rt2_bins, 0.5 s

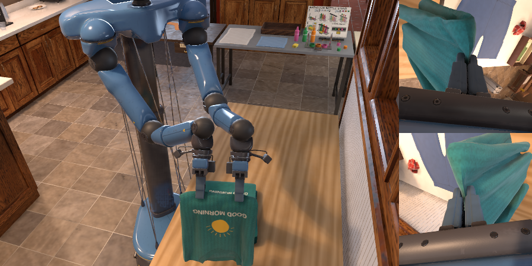R 709 -129 1222, 45 -35 -82, -65 50 -57, 8. L 789 -26 1222, 46 -35 -82, 65 -50 57, 6. Base. Camera 1400 -484 2034, -72 38 -58, 49 87 -4

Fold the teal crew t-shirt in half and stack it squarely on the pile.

0 142 119 90 130 132 124 234 144 117 90 131 132 124 235 128 128 128
